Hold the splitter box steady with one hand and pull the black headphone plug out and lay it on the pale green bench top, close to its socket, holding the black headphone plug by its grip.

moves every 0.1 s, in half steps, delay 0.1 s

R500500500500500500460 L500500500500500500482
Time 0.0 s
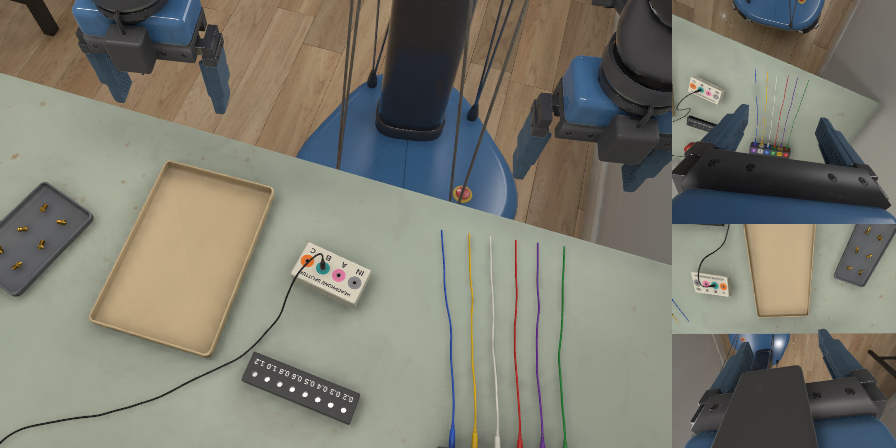C564 R457621348500600500401500513094e483588420 L557621326500600500599500487094e586585397

R505504493494500503460 L489504495503492504500
R512510482489500506460 L472508488505482509500
R518516473481502511500 L459512484508474515500
R525520466475502512500 L453514482510470517500
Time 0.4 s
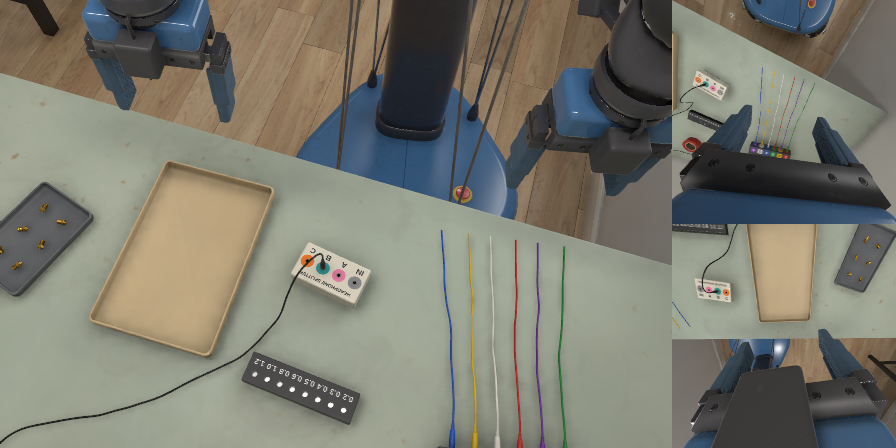C564 R460623345495600492401496514094e485588423 L552623324494600504600506499076e585584393

R529518464473500512500 L453510482512468516500
R531514465471500510500 L453508482514468516500
R532508467471500508460 L453506484514468514500
R534506469471498508460 L456504486514468514500
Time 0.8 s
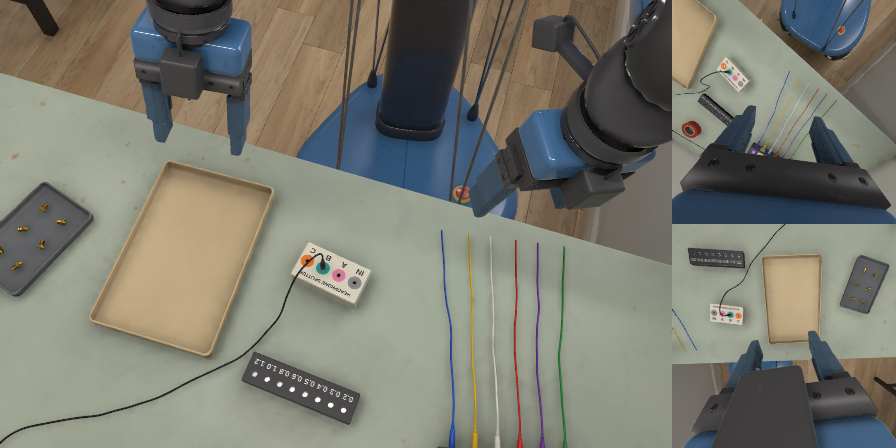C564 R466627337487595472402492516052e488589430 L541625320481598511596516525076e582581386

R536502471471496506474 L458502488516468514500
R539498474468496505500 L458500488518468514500
R541494476468496503500 L460498488518470512500
R544490480470494502500 L460496488518470512500
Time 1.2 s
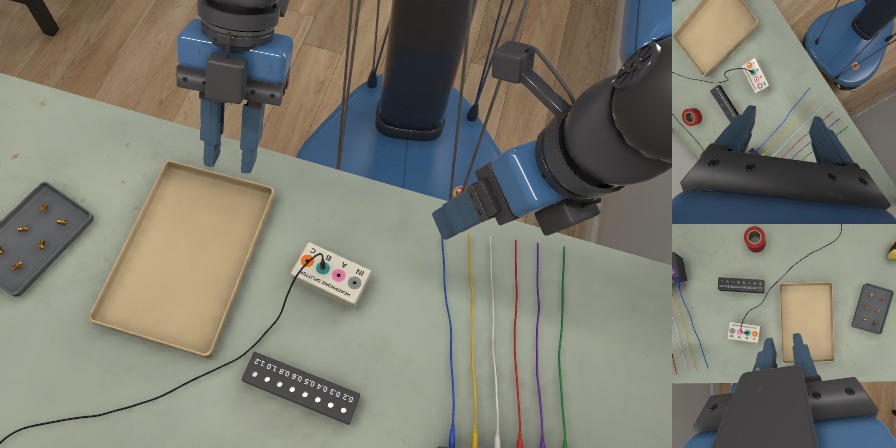C564 R475626331485586451402491515026e489589438 L532625317468593518585520549076e580578381

R544486482472494500500 L460496490520470511500
R546484483471494498500 L462496491520470511500
R547482489471492498500 L464492489521470509500
R549480493471490496500 L466490489523470509500
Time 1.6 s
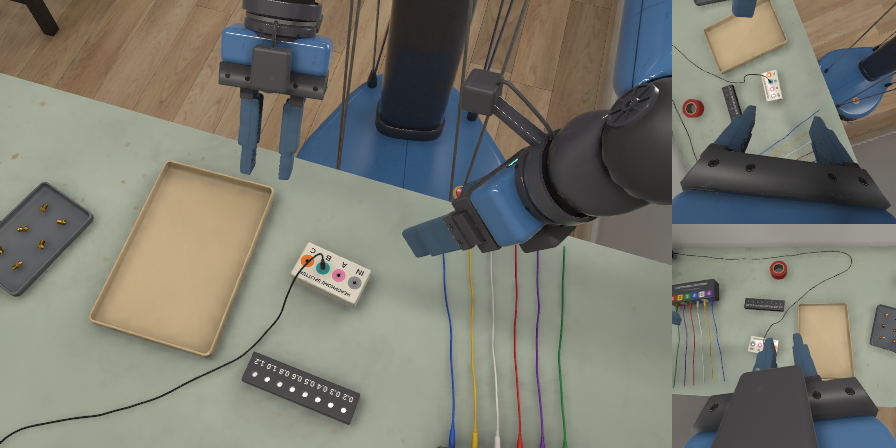C564 R485623327488573433401494512026e489589446 L523625314457587523569516570076e578575375

R546478495473490496500 L466490489521472509500
R542480498477490495500 L466490491521472507500
R534482499481492495500 L468490490523472507500
R526486500485494496500 L472492490523474507500
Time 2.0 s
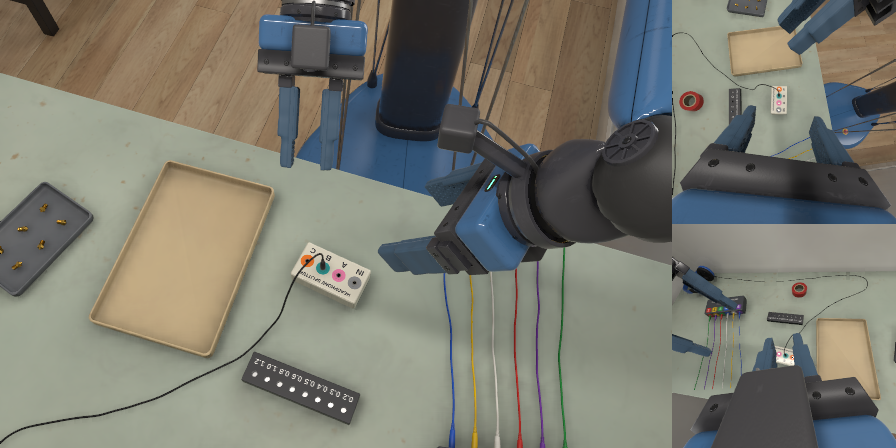C564 R494619326495560420400499506026e487588452 L516622312446580527552506585076e576571370

R516492502492496497500 L481494493517482504500
hold
hold
hold
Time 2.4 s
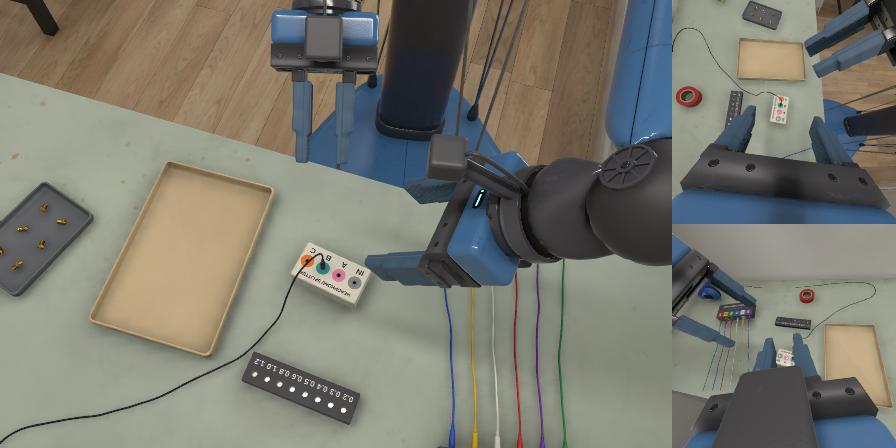C564 R496618327497557418400500504026e487588454 L513622311443577529545500590076e576570369

hold
L500502500
R500508500e500508500 L500508500e500508502
R500520500e500520500 L500518500e500522502
R500532500e500534500 L500532502e500536502
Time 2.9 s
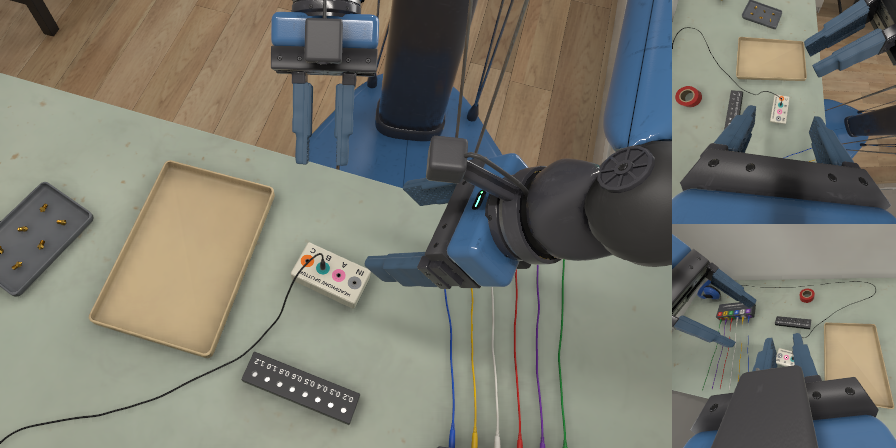C564 R496620327497557418400500504026e487590454 L513624311443577529545500589076e576572369

R500542500e500540500 L500542500e500542500
R500550500e500542500 L500552500e500542500
R500550500e500540500 L500550500e500540500
R500544500e500540500 L500542500e500540500
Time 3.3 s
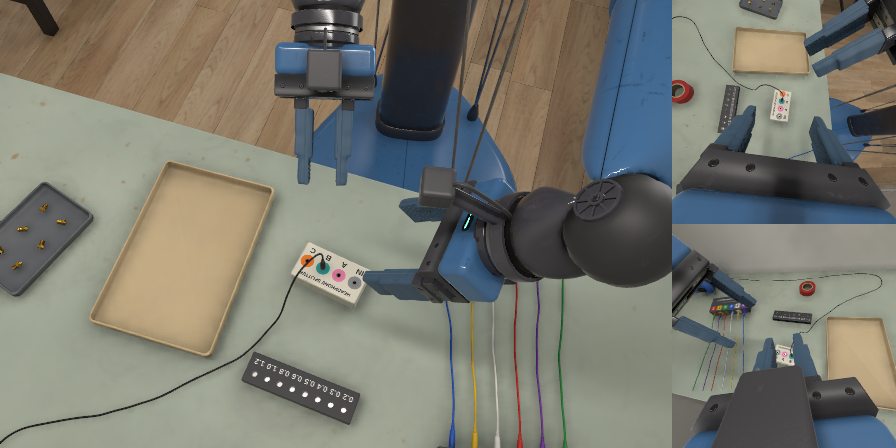C564 R496631327497557418400500504026e487599454 L513635311443577529545500589076e576581369

R500538502e500540500 L500538500e500540500
R500538502e500540500 L500540500e500542500
R500540500e500542500 L500540500e500542502
R500542500e500542500 L500542500e500542500
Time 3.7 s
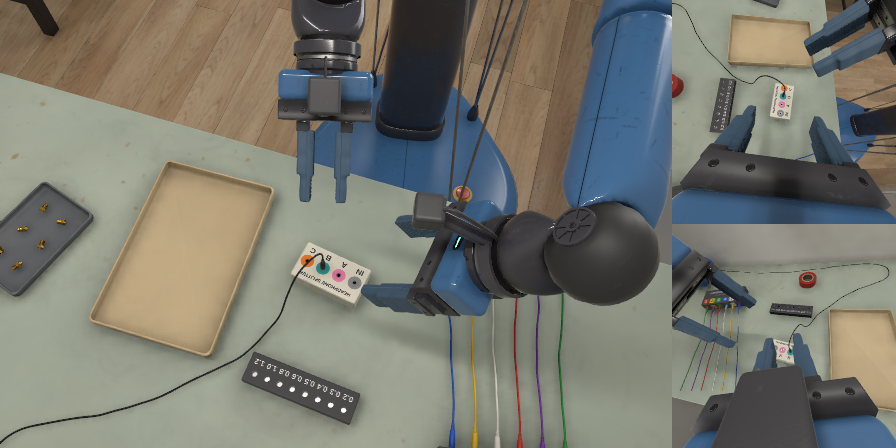C564 R496640327497557418400500504026e487608454 L513644311443577529545500589076e576590369

R500540500e500542500 L500540500e500542502
R500540500e500542500 L500538500e500542502
R500540500e500542500 L500540500e500542502
R500540500e500542500 L500540500e500542500
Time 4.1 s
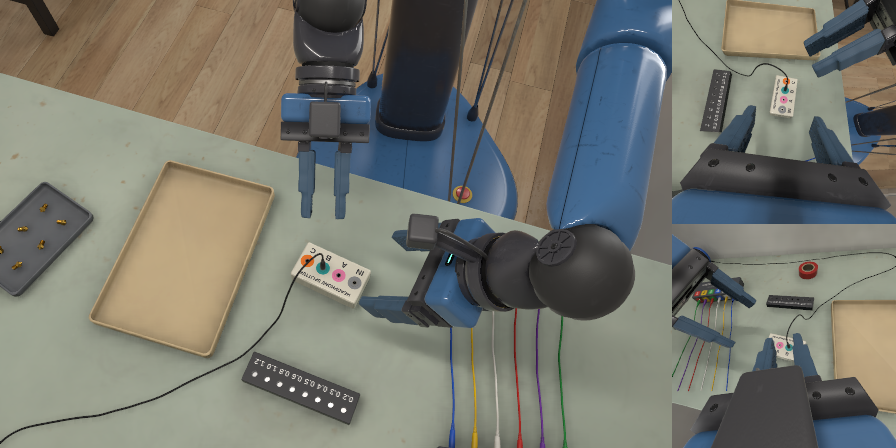C564 R496649327497557418400500504026e487617454 L513653311443577529545500589076e576599369

R500536500e500542500 L500538500e500542502
R500528500e500542500 L500528500e502544502
R500516500e500526500 L500516502e502528502
hold
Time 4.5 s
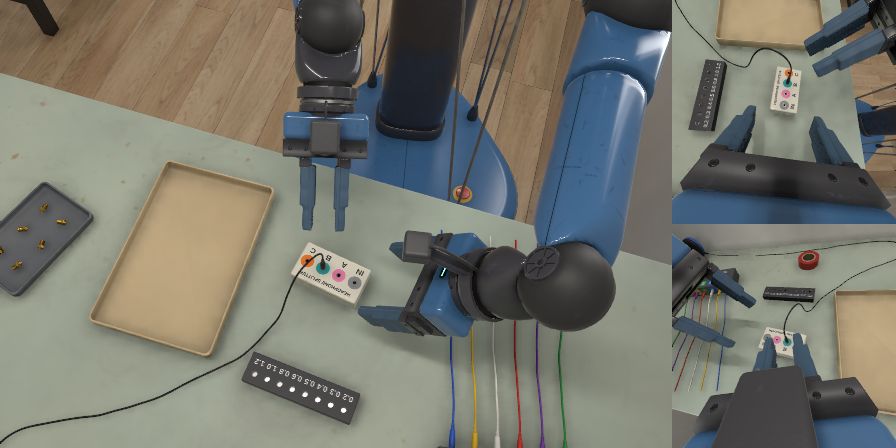C564 R496655327497558418400500504026e487625454 L513659311443577529545500589076e576608369

L500500500
hold
hold
R500512500 L489516506
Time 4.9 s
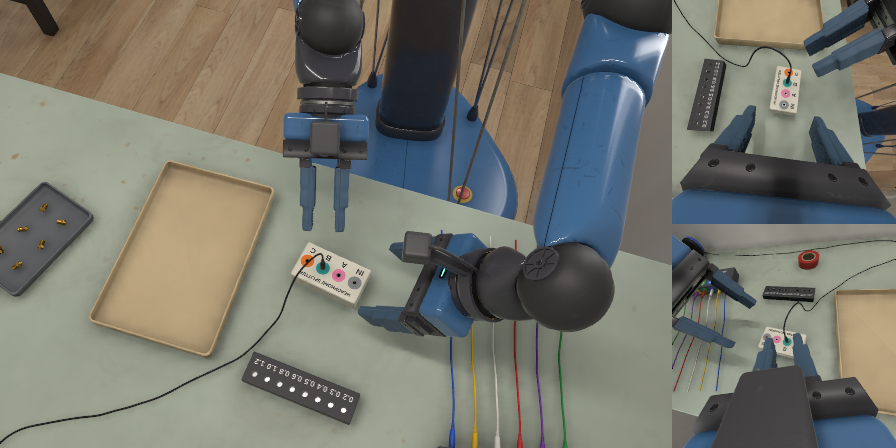C564 R496655327497557418400500504026e487625454 L513659311443577529545500589076e576607369

R500522500500500502500 L477530511500498502500
R499524496 L470538516
R501524494 L468542517
R499520492 L472538514
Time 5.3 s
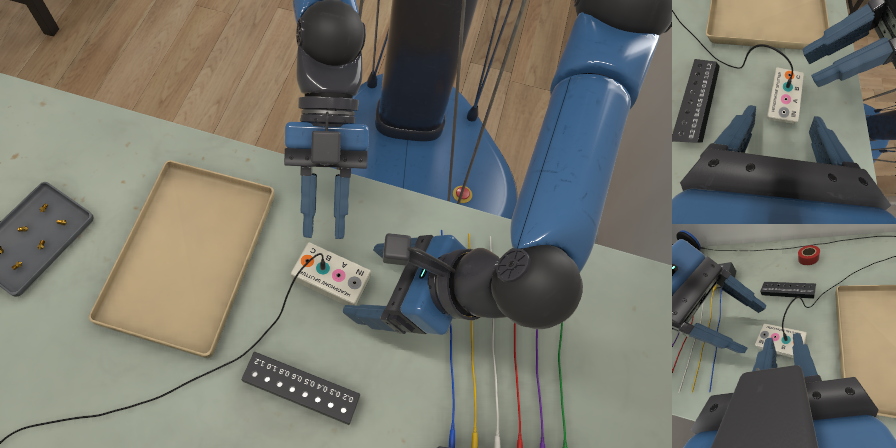C564 R496660326496557418400500504026e487625453 L507667314442576528544500590076e573607369

R499516490 L477530511
R501510492 L485522508
R501508494 L489514506
L494508503
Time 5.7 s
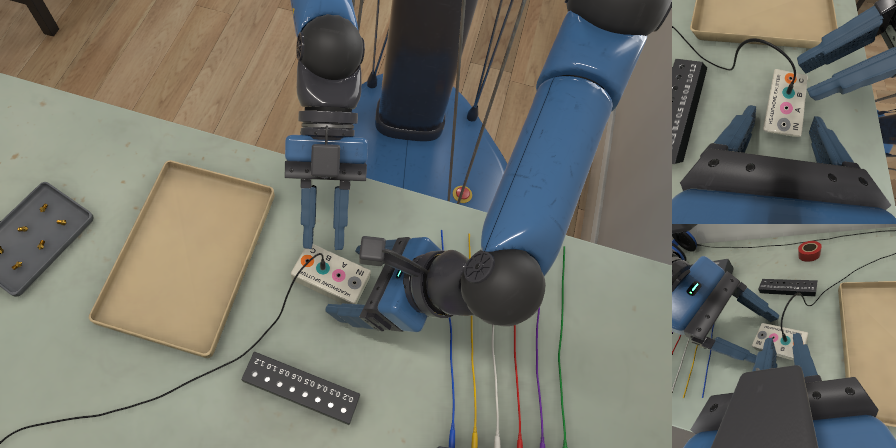C564 R496663324496558418400500504026e487625451 L504672316442576528544500590076e571606369

hold
hold
hold
R499504492 L500500500500500500460
R498510486 L500500500500500500460
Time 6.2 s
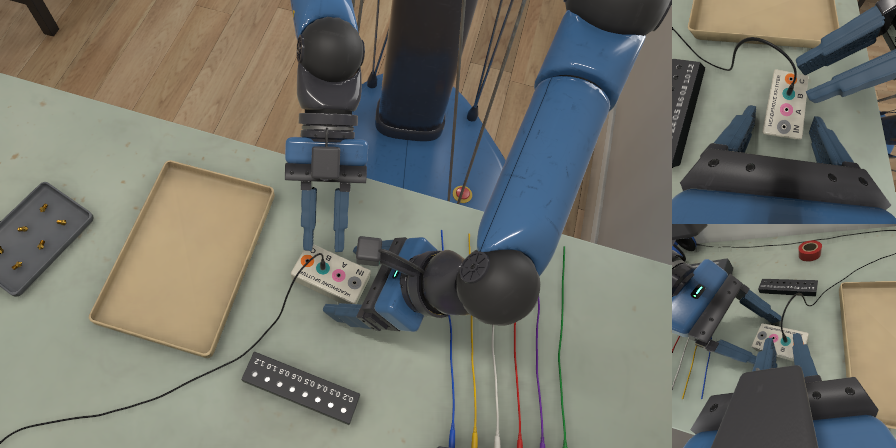C564 R496663324496558418400500504026e487626450 L503673316442576528544500590076e571606369

R500512484 L500498500500500500460
R500510484
R498508486 L500500500
R499504492 L500500500500500500460
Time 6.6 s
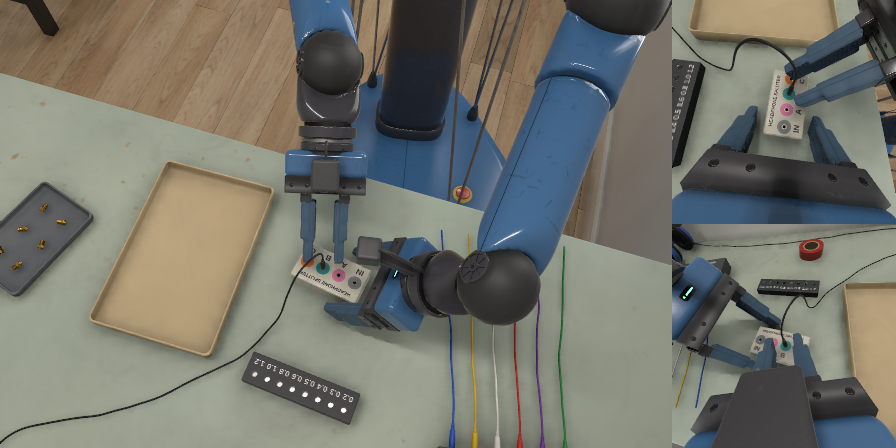C564 R496665320496557418400500504026e488626447 L503673316442576528544500590058e571606369

R500504498 L500500500500500500460
L500500500500500500490
L500500500500500500490
R500498500 L500500500500500500490
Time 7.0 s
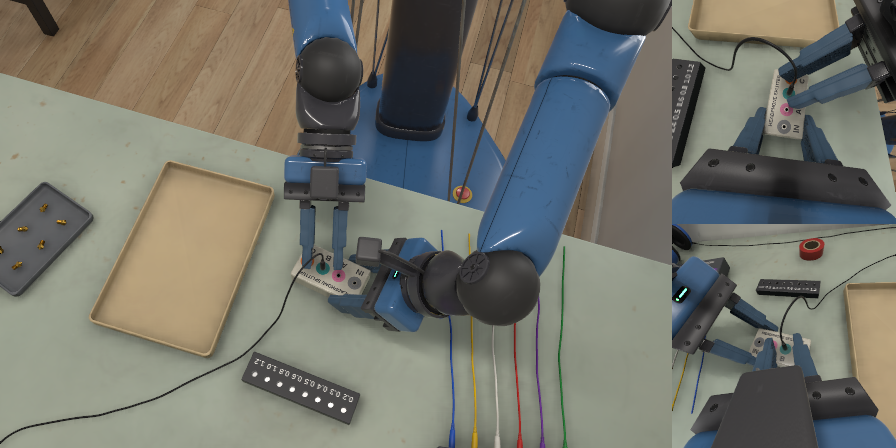C564 R496666319496558418400500504026e488626446 L503673316442576528544500590049e571606369

hold
hold
hold
hold
R500500500500500500474
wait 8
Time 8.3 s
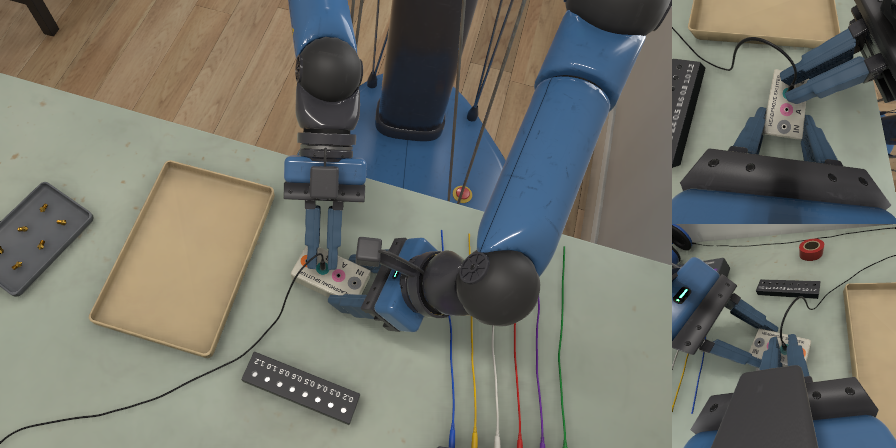C564 R496666319496558418400500504006e488626446 L503673316442576528544500590049e571606369

hold
R500498500
R500494500
R500488500
R500482500
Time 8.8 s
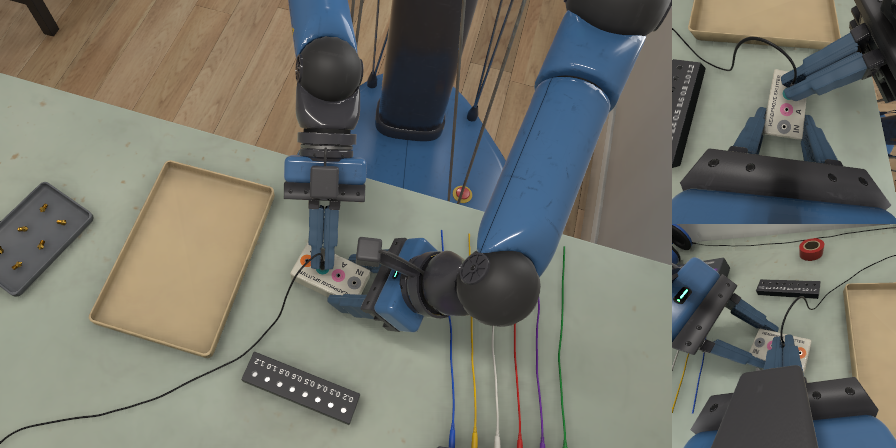C564 R496665319496558419400500504005e488626446 L503672316441576529544500590049e571606369

R500478500
R500476500
R500478502
R500486502
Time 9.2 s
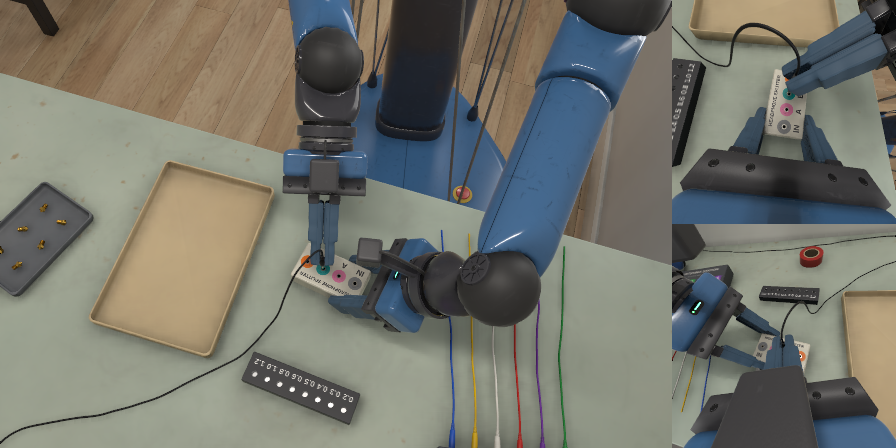C564 R496661319496557418400500504005e488626446 L503673316442576528544500590049e571606369

R500490502
hold
R500498500
hold
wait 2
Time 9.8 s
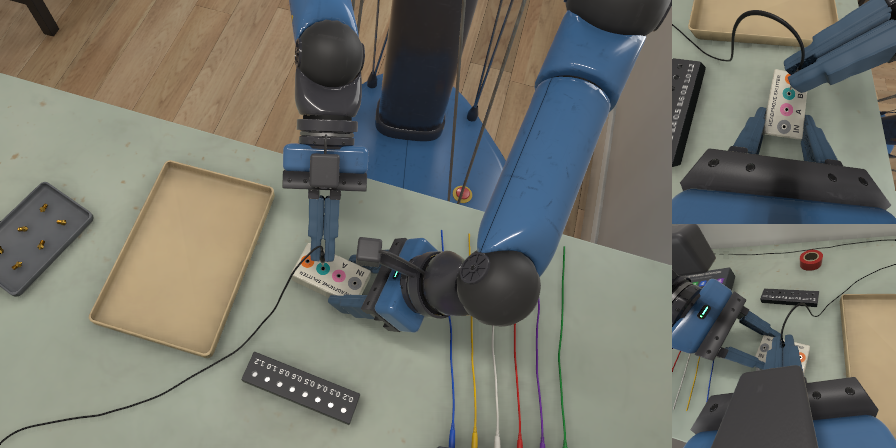C564 R496659319496558418400500504005e488626446 L503673316442576528544500590049e571606369

R501500508505512491500
R504500514510524482500
R504500516513530480500
R504500516513530480500
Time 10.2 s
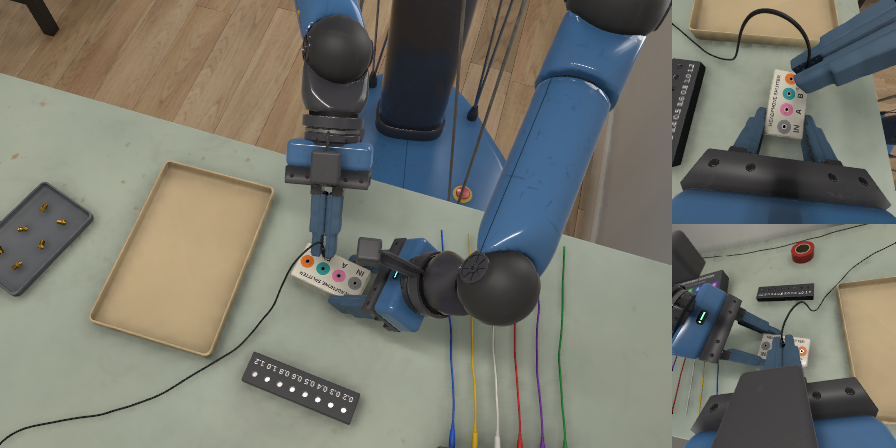C564 R496659321491563423402509519005e487626445 L503673316442576528544500590049e571606369

R506500513513530478500
R504502514513528478500
R504504514513528480500
R504504512513530480500
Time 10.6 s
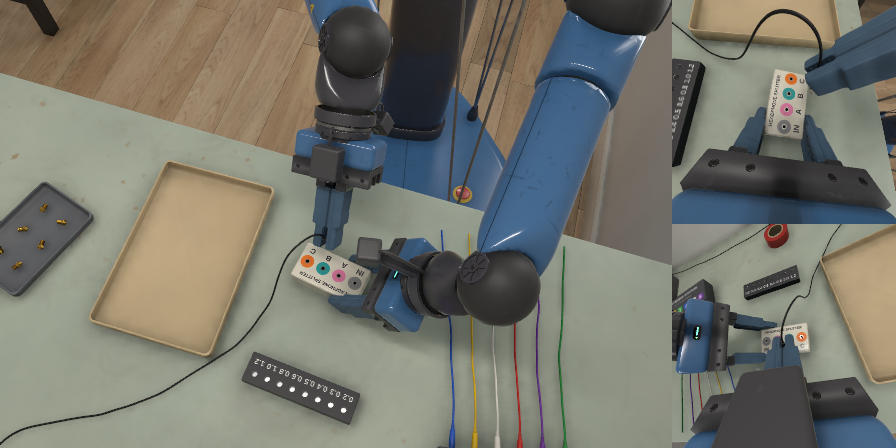C564 R497660325486572432412522542005e488627442 L503673316442576528544500590049e571606369

R504502512513530480500
R504504512513528480500
R504504512513528480500
R504506512513530478500
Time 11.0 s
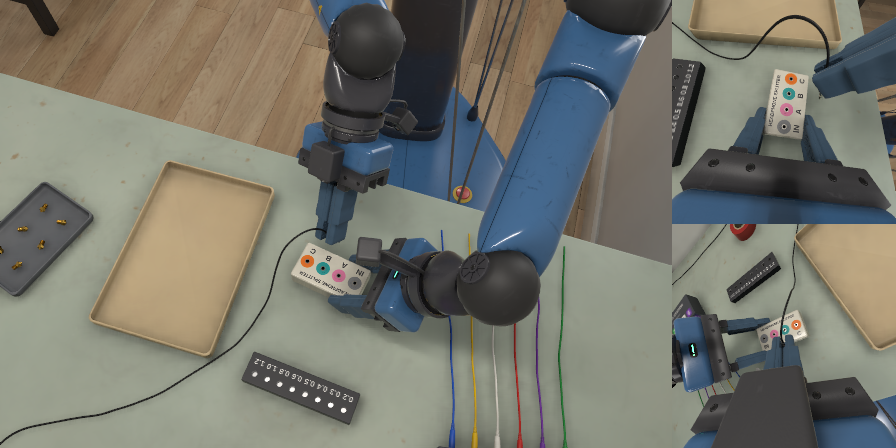C564 R498661327484581443427529562006e489627437 L503673316442576528544500590049e571606369

R503506510511530478500
R503506510513528480500
R503506510513528480500
R501506508513528480500
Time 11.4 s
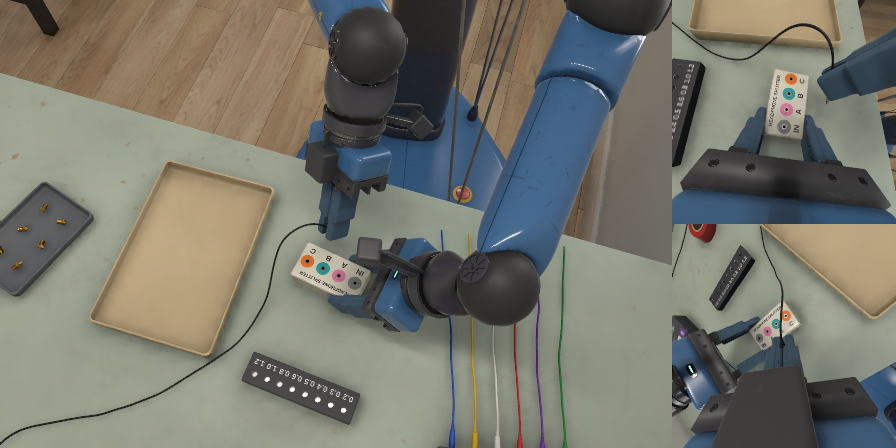C564 R499662329486588455449533579006e490627432 L503673316442576528544500590049e571606369

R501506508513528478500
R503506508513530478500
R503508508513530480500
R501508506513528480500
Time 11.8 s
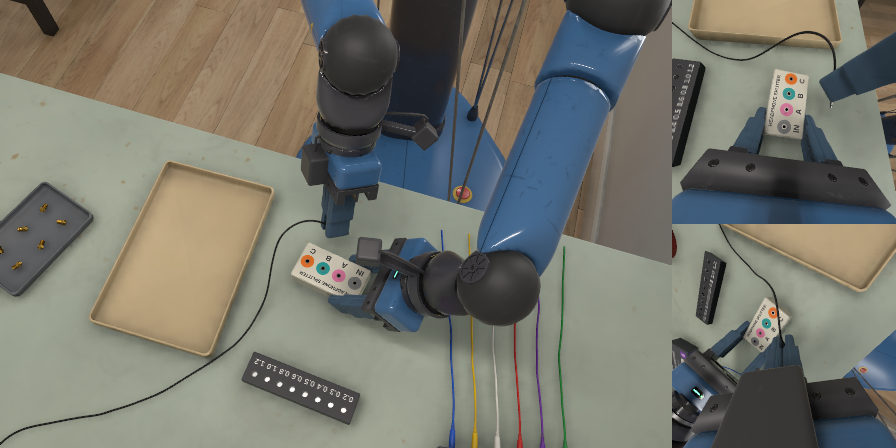C564 R499664331492594466473530591006e491626427 L503673316442576528544500590049e571606369

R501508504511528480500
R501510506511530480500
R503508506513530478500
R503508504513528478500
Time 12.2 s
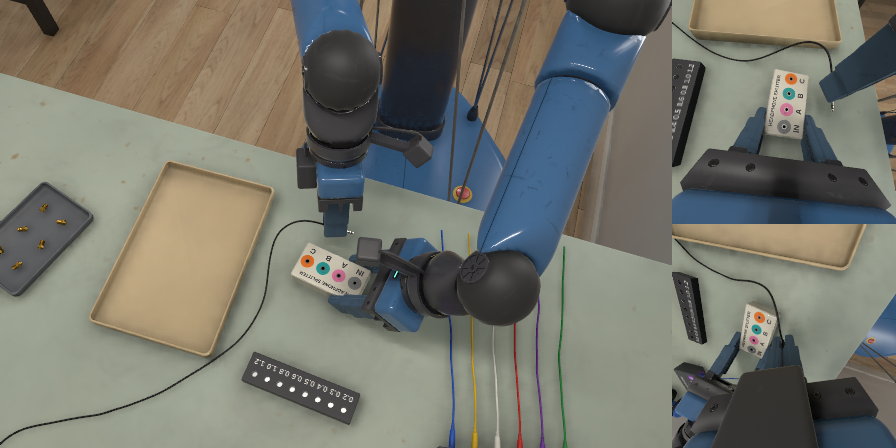C564 R500666332501597476499524597006e491626424 L503673316442576528544500590049e571606369

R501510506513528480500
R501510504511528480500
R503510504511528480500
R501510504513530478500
